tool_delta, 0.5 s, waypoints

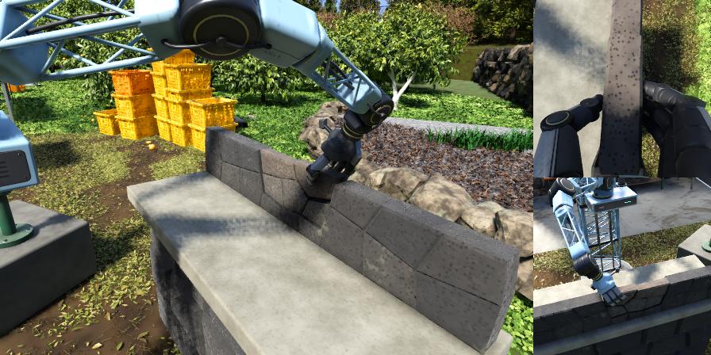R 178 363 920, -29 87 39, 80 0 59, 52, tips 0 -38 175, 30 37 178, 0 37 178, -30 37 177. Camera 568, 1 37 93, 100 -3 0

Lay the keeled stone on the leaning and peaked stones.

R494499506500500501486t500524493i500485497m500486497r500487497
